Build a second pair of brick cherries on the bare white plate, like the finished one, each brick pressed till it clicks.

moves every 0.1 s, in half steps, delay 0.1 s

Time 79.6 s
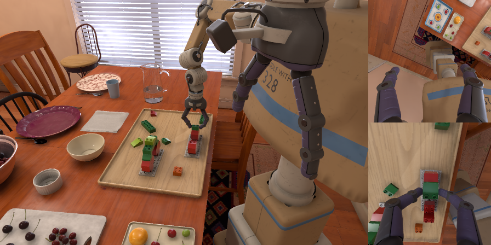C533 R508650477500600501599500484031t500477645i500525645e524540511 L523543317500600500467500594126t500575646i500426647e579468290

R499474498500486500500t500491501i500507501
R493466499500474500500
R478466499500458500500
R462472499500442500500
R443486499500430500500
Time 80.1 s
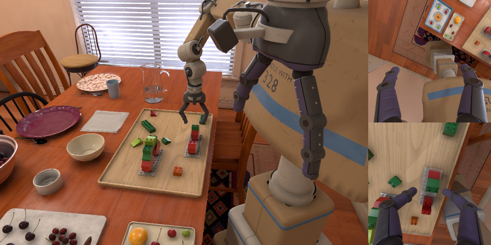C533 R506643477499600501600500503053t500465646i500535646e527538512 L524543316500600500467500594126t500575646i500426647e579468290

R423500498500420500500
R410518498502416499500
R403528496502414499500
R399532498500414500500e430520463
R397534499499414503500e428516455
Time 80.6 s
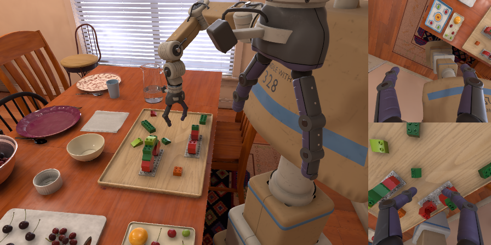C533 R485644477500600500573499569053t500465646i500535646e514542507 L523543316500600500467500594126t500575646i500426647e579468290

R402530499501418502500
R410528498501424502500
R423524498501434502500
R439520500501448502500
R463514501501466502500
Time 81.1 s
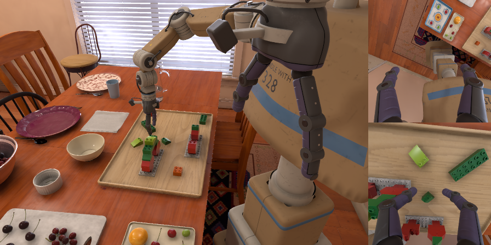C533 R459652476501600500508500600053t500465646i500535646e496547493 L523543316500600500467500594126t500575646i500426647e579468290

R478508501501480502500
R491504499501490502500
R497502499
hold
hold
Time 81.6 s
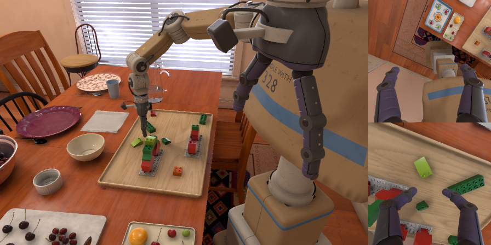C533 R452654477500600500490500599053t500465646i500535646e492549488 L523543316500600500467500594126t500575646i500426647e580468290

hold
B498495500
B495487500
B492479500
B488470500
B486464501
